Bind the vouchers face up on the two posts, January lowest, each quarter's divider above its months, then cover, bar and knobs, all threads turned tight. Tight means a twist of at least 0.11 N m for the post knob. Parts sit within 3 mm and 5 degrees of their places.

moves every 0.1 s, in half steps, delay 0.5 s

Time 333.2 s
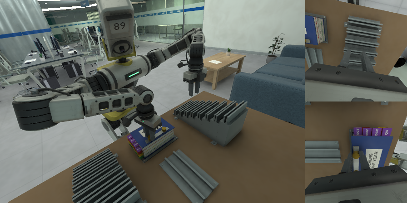C533 R484616354500600500424500565021e423544318 L543595405500600500584500554032e561537474

R500500500500436500500
R500500500500408500500e499504498
R500498500500396500500
R500500500500392500500
R500500500500390500500e499506498
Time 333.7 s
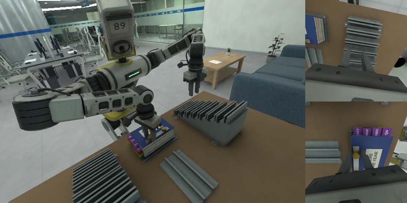C533 R484615354500600500422500563032e423544318 L543595405500600500584500554032e561537474

R502500499500390500500
R502500499500390500500
R500500500500390500500
R497500500500390500500e499504498
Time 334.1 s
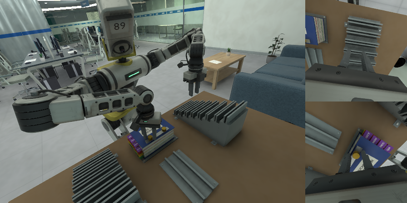C533 R484615354500600500400500498032e423546318 L543595405500600500584500554032e561537474

R500500500500390500500
R500500500500390500500
R500500500500390500500e499506498
R500500500500390500500
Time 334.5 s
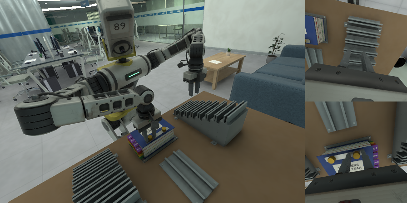C533 R484615354500600500434500425032e423548317 L543595405500600500584500554032e561537474

R500500500500390500500
R500500500500390500500e499504498
R500500500500390500500
R500500500500390500500
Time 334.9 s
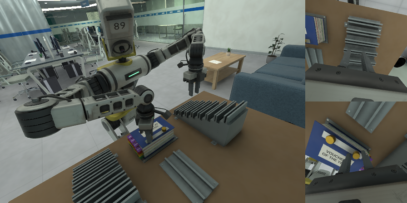C533 R484615354499600500511500401032e423549317 L543595404500600500584500554032e561537474

R500500500500390500500e496504498
R500500500500390500500
R500500500500390500500
R500500500500390500500
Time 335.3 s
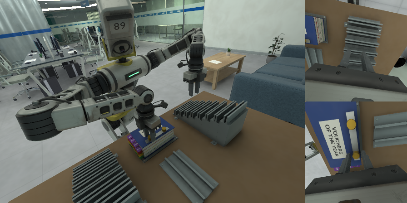C533 R484615354500600500581500442032e423550317 L543595404500600500584500554032e561537474

R500500500500390500500e500502500
R500500500500390500500
R500500500500390500500
R500502500500392500500e500502500
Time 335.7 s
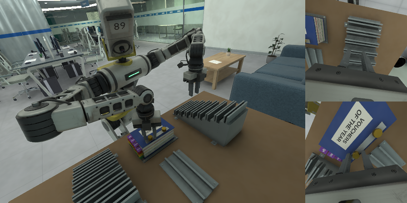C533 R484615354500600500598500521032e423552316 L543595405500600500584500554032e561537474

R500500500498394501500
R500498500498396501500
R500500500500422500500
R500502500500464500500
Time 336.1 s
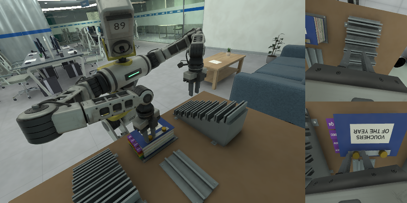C533 R484615354500600500550500587032e423554316 L543595405500600500584500554032e561537474

R500500500
hold
R500500500500500500468
hold
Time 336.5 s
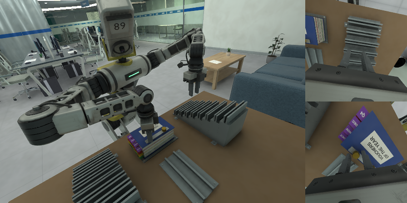C533 R484615354500600500475500597032e423554316 L543595405500600500584500554032e561537474

hold
hold
R500500500500522500500
R500500500500562500500e497492500
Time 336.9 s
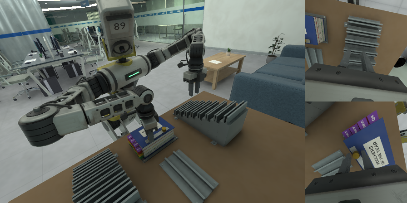C533 R484615354500600500466500594032e423554316 L543595405500600500584500554032e561537474

R500500500500594500500
R500500500500606500500
R500500500500608500500
R500500500500610500500e497492500
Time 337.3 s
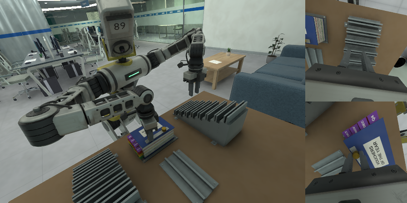C533 R484615354500600500468500595020e423554316 L543595405500600500584500554032e561537474

R500500500500610500500
R500500500500610500500
R500500500500610500500e501492502
R500500500500610500500
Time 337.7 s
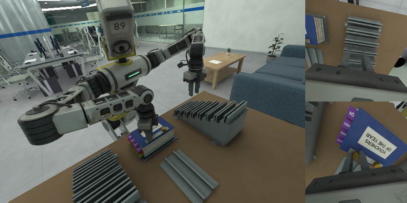C533 R484615354500600500537500593020e423553316 L543595404500600500584500554032e561537474

R500500500500610500500
R500500500500610500500e498490501
R500500500500610500500
R501500502500610500500
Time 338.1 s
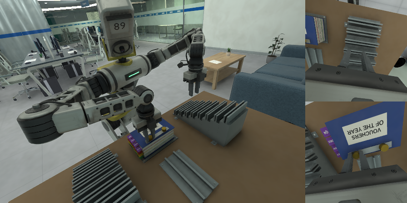C533 R484615354500600500594500535020e423552316 L543595404500600500584500554032e561537474

R501500502500610500500
R501500502500610500500e503488503
R500500500500610500500
R500500500500610500500
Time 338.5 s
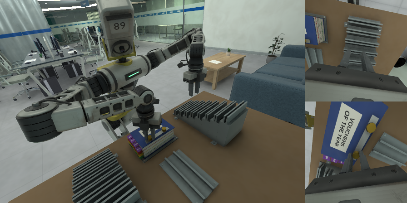C533 R484615354500600500589500455020e423550317 L543595405500600500584500554032e561537474

R500500500500610500500
R503500500500610500500
R503500500500610500500e503488503
R502500499500610500500
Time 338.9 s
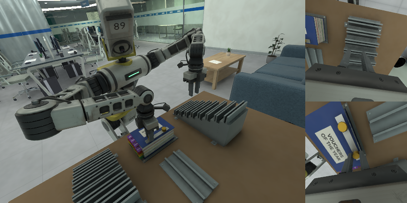C533 R484615354500600500526500403020e423549317 L543595404500600500584500554032e561537474

R502500499500610500500
R502500499500610500500
R502500499500610500500e500486503
R502498499500610500500
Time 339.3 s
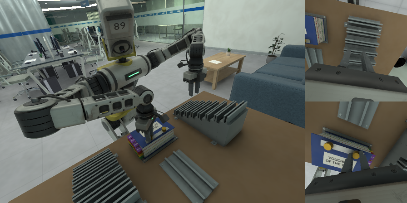C533 R484616354500600500446500416020e423548317 L543595405500600500584500554032e561537474

R502498499500608500500
R502498499500604500500
R500498500500578500500
R500498500500538500500
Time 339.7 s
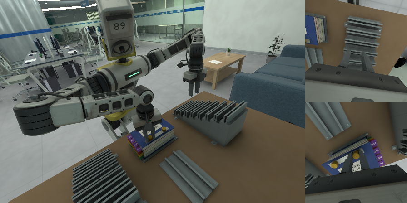C533 R484616354500600500401500483020e423546318 L543595405500600500584500554032e561537474

hold
hold
hold
hold
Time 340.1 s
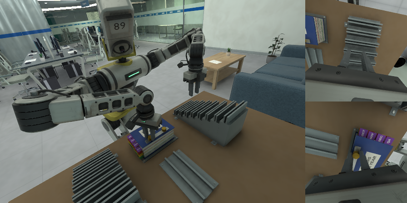C533 R484616354500600500418500557020e423545318 L543595405500600500584500554032e561537474

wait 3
R500496500500500500512
hold
R500498500
hold
R500502500500478500500e501496502
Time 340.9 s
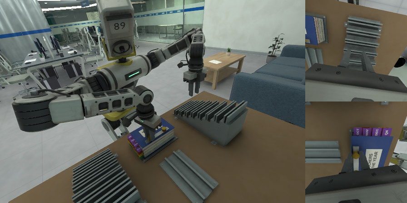C533 R484616354500600500424500565020e423545318 L543595405500600500584500554032e561537474

R500500500500438500500
R500500500500406500500
R500500500500394500500
R500500500500392500500e503504500
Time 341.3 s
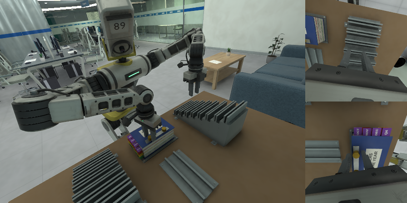C533 R484615354500600500424500565032e423544318 L543595405500600500584500554032e561537474

R500500500500390500500
R500500500500390500500
R500500500500390500500
R500500500499390498500e499504498
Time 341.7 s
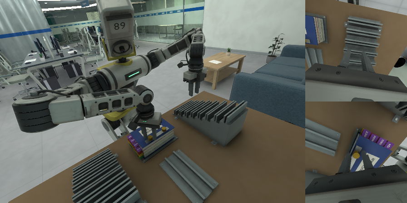C533 R484615354500600500400500509032e423546318 L543595405500600500584500554032e561537474

R500500500499390498500
R500500500500390500500
R500500500500390500500
R500500500500390500500e500504500
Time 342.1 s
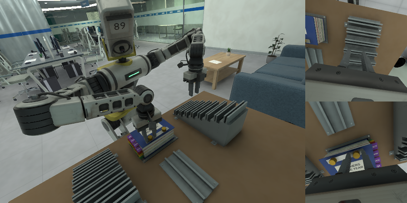C533 R484615354500600501427500432032e423548317 L543595405500600500584500554032e561537474

R498500501500390500500
R500500500500390500500
R499500498500390500500e500502500
R500500500500390500500
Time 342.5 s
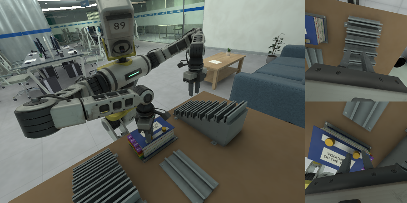C533 R484615354500600500501500400032e423549317 L543595404500600500584500554032e561537474

R500500500500390500500
R500502500500390500500
R500500500500390500500e503504500
R500500500500390500500
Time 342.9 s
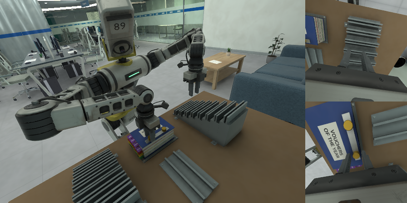C533 R484615354500600500575500434032e423550317 L543595404500600500584500554032e561537474

R500500500500390500500
R500500500500392500500e499506498
R500500500500392500500
R500500500500390500500
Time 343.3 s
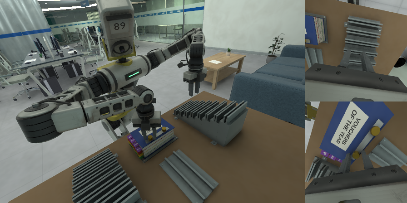C533 R484615354500600500599500511032e423552316 L543595404500600500584500554032e561537474

R500500500500390500500e500502500
R500500500500392500500
R500500500500396500500
R500500500500422500500
